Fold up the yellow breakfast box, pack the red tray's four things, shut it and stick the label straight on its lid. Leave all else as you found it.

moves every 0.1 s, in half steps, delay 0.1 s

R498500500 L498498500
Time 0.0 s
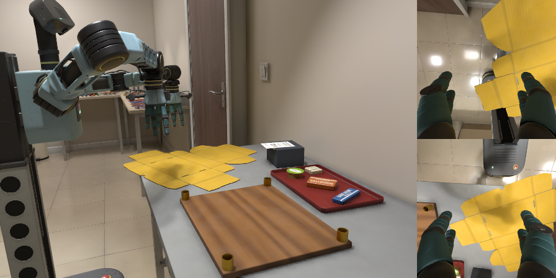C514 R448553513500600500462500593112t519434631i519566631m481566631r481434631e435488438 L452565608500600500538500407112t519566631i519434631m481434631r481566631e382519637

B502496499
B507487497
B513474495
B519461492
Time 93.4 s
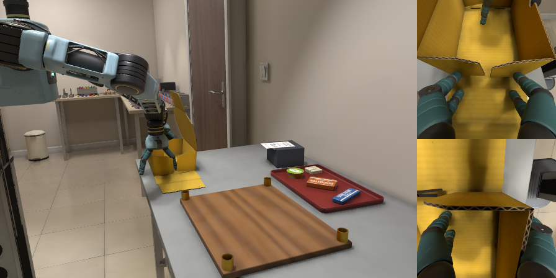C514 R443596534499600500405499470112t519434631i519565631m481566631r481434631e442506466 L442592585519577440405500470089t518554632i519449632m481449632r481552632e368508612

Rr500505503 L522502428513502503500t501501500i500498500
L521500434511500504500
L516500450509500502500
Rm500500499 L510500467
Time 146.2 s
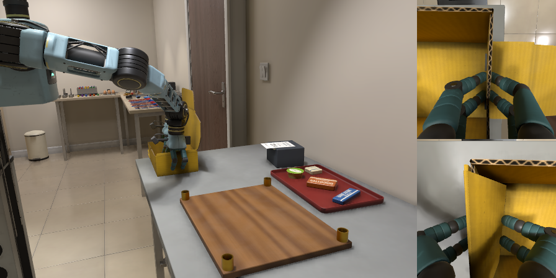C514 R461595528494600498467500594041t519471613i519529613m481528612r481472612e443502467 L446594580482598494470500595000t519508630i519495630m481495630r481508630e391502595

Rt500503497i500501500r500503497
R503506495500492500500i500501500
R504510491500486500500 L492524500499502504500
R504514489500480500500t500501500i500498499m500498499r500501500 L494520499502502498500
R504516489498478500500t500502500i500494498m500494498r500504499 L494514499504502489500
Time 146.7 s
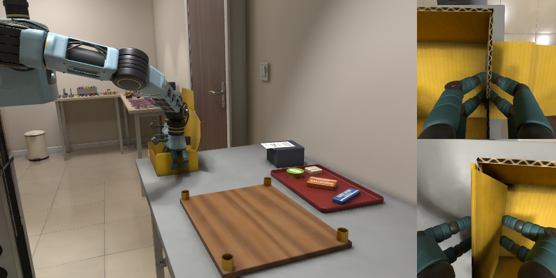C514 R461596527494600498462500593038t519474610i519529613m481528612r481475609e443503466 L446594580483598495470500595000t519508630i519495630m481495630r481508630e391502596

R504520491498476500500 L496508499505500483500
R502520491498476500500 L498502500506500478500
R500522492500478500500 L500500498504500481500
R500524492500484500500t500501499i500495499m500498499r500502499 L502498498503500485500
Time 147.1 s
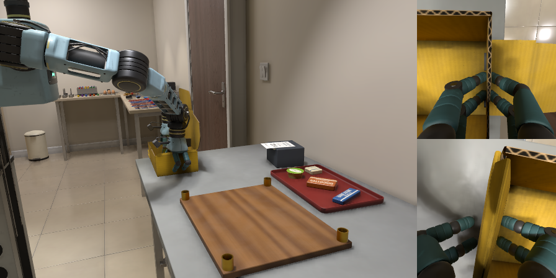C514 R461598527494600496451500587034t519476610i519527611m481522610r481478609e442504467 L446594581492600498470500595000t519508629i519495630m481495631r481508631e388499600

R501526494500488500500t500500499i500498498m500502499r500497501 L501498496502500489500
R499528494t500499499i500498498 Li500522487m500526484r500473484
R499528494i500498498r500496501 L500500498
hold
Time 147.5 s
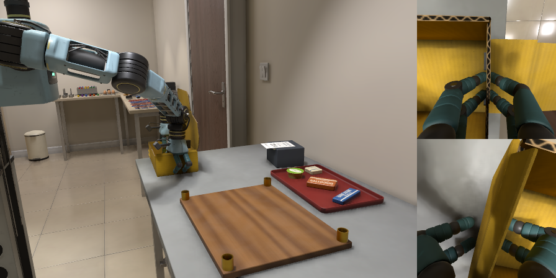C514 R461599527494600495447501585033t519475609i519525609m481524609r481475610e441506468 L446594581496600499470500595000t519508629i519495630m481494631r481508632e387498601

hold
hold
hold
R500518492502512500500t500505500i500499500m500495500e500504498
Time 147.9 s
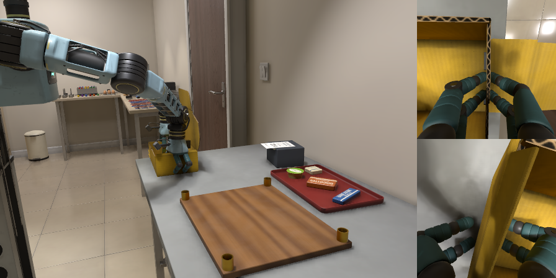C514 R461599527494600495447501585033t519475609i519525609m481524609r481475610e441506468 L446594581496600499470500595000t519508629i519495630m481494631r481507632e387498601

R500512492502528500500r500499500e503498493
R500506492502540500500t500505500m500495500r500500501e504494491
R498500492504544501500t500505500m500495500r500500501
R499500494504534501500t500505500m500495500r500501500 Lm500527483
